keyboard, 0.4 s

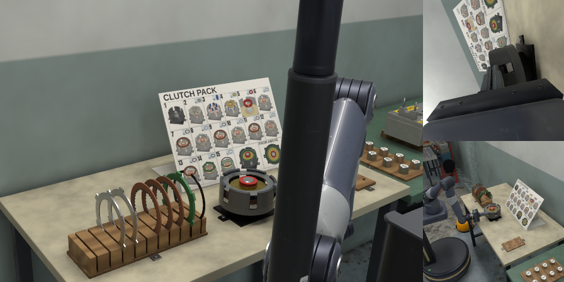R 208 658 1298, -50 0 87, 0 100 0, 2. Base. Camera 749, 2 38 93, 100 -5 0

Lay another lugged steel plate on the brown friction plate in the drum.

> a1 f8 l1 x2
